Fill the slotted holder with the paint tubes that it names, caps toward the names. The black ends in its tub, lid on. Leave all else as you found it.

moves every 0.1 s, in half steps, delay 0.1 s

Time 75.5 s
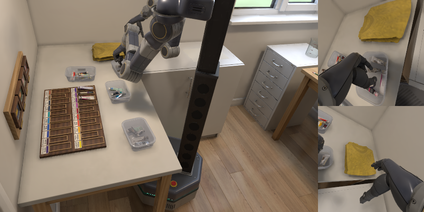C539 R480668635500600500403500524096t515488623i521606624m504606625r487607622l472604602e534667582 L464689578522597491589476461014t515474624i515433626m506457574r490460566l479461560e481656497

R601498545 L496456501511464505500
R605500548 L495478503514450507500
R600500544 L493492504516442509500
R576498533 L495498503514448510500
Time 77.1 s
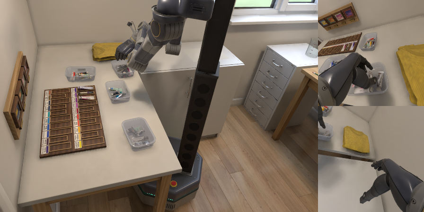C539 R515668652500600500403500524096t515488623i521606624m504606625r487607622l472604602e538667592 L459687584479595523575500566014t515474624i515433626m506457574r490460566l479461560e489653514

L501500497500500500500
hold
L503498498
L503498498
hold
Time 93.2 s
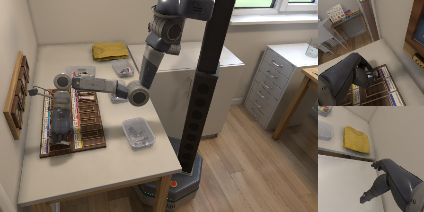C539 R515668651500600500403500524096t515488623i521606624m504606625r487607622l472604602e538667592 L412692414472596493464496593008t516472624i516443625m507455563r490457556l478459551e492661460

L502498499499496498500
L501500497501488497500
L499504496501478494500
L499510496501472494500
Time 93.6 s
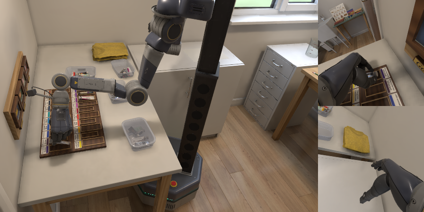C539 R515668651500600500403500524096t515488623i521606624m504606625r487607622l472604602e538667592 L412693413474596492458496591008t516472624i516443625m507455563r490457556l478459551e490660459

L501518497499476496500
L502524499501486497500
L502518499
L502508499500498500500
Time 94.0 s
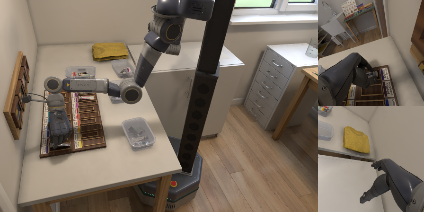C539 R515668651500600500403500524096t515488623i521606624m504606625r487607622l472604602e538667592 L412697413478597489445498584008t516472624i516443625m507455563r490457556l478459551e484657459

hold
L502500499t501493498i501506498
Lt500498500i500502500
Lt500501500i500499500
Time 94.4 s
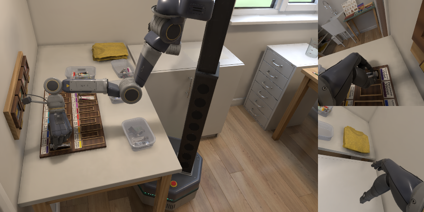C539 R515668651500600500403500524096t515488623i521606624m504606625r487607622l472604602e538667592 L412698413479597488445498583008t516472624i516442625m507455563r490457556l478459551e484657459

Lt500502500i500498500
Lt500503500i500497500
Lt500504500i499496500
Li499491500m500500502r500502503l500501501
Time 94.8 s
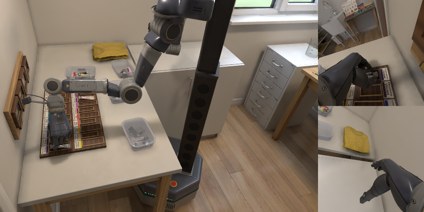C539 R515668651500600500403500524096t515488623i521606624m504606625r487607622l472604602e538667592 L412698413479597488445498583012t515475624i516440626m507455563r490457556l478459551e484657459

Lt500501500m500501507r500501503l501502505
Lt500499500i500494500m500501505r500502507l500501504
Lr500500504l501501503
Lm499501504r500500504l500500502
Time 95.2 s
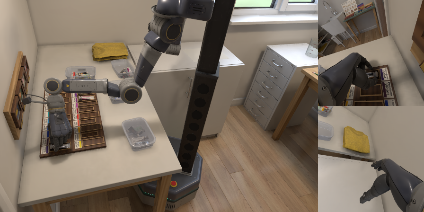C539 R515668651500600500403500524096t515488623i521606624m504606625r487607622l472604602e538667592 L412698413479597488445498583017t515476624i515431625m507456569r490459561l478460555e484657459

Lr500500502
Lr500500502l500500502
Lm500500502r500500502
Lm500499502r500501501l501500502
L503496501t500496500i500505500r500501501
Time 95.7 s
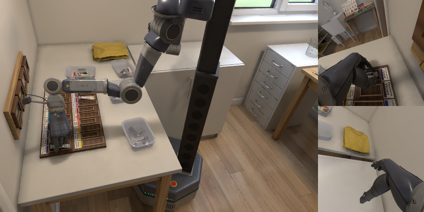C539 R515668651500600500403500524096t515488623i521606624m504606625r487607622l472604602e538667592 L412698413479597488445498583017t516476624i515430626m506458573r490459565l478461558e484657459

L503488501t500497499i500504499
L503476501t500492498i501508498m500499498r500500498l500500499e499498491
L504452509500504500500t499500500i500501500m500500501r500500501l500500501e500498490
L508434523500510500500t500497500i500504500m500500499r499500500l500501500
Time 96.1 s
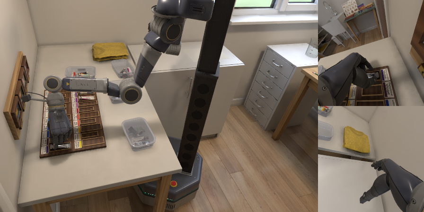C539 R515668651500600500403500524096t515488623i521606624m504606625r487607622l472604602e538667593 L412694413479597488445498583009t516470623i516437624m506456573r490460565l479460558e484657458

L516442552500524500500t500495499i500506499m500500497r500500497l500500498
L525464580500538500500t500500501i499500501m500500501r500500501l500500501
L531484600499546498500t500500501i500501500m500500502r500500501l500500501
L532494609499550498500t499503501i499496501
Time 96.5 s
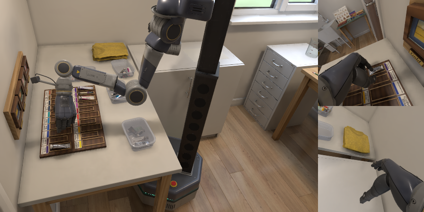C539 R515668651500600500403500524096t515488623i521606624m504606625r487607622l472604602e538667593 L417683429477597494468498595007t515469624i515438625m506457573r490460565l478461559e493662463

L533498613502550499500
L532500611502550499500t500501500
L532500611500552500500
L532500611500552500500
